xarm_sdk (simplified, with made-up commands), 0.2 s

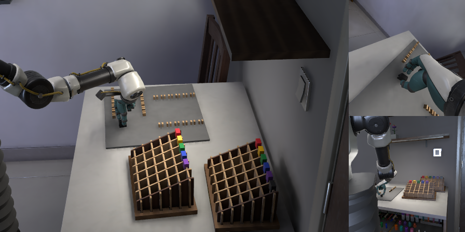R 563 -174 39, 2 4 -100, 33 94 5, 25, tips 15 26 124, 24 66 125, 6 67 126, -10 40 66, -21 40 59. Base. Camera -292 -1584 1067, 52 67 -53, 79 -62 -1
arm.set_servo_cartesian([562.9, -174.1, 39.3, 177.3, 0.1, 160.4])
arm.set_gripper_position(224)
arm.move_thumb(15.2, 26.5, 124.4)
arm.move_index(23.5, 66.4, 125.3)
arm.move_middle(5.9, 67.3, 125.6)
arm.move_ring(-9.7, 40.0, 65.7)
arm.move_little(-21.0, 39.6, 59.2)
base.move(0.0, 0.0, 0.0)

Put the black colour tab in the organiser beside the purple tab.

arm.set_servo_cartesian([563.1, -174.7, 35.5, 177.3, 0.3, 160.4])
arm.set_gripper_position(228)
arm.move_thumb(15.4, 26.5, 124.4)
arm.move_middle(5.9, 67.2, 125.7)
arm.move_ring(-9.8, 40.4, 65.6)
arm.move_little(-20.7, 39.6, 59.3)
base.move(0.2, 0.1, 0.0)
